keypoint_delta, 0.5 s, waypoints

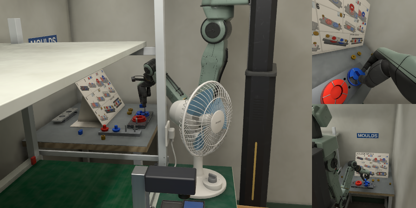R -84 477 1695, -2 100 6, -28 -6 96, 3, tips 20 40 148, 21 70 150, 8 53 77, -13 50 68. Base. Camera 1371, -1 27 96, 100 3 0

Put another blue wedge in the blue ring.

R500526486500501502503501494t501508498i501492497m500501499r500501499
